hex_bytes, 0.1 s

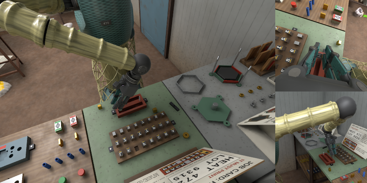R -133 574 416, -51 83 -23, -38 1 92, 19. Base. Camera 1529, -5 76 65, 100 6 0

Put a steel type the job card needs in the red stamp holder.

7E4807835800800800EE1800800800
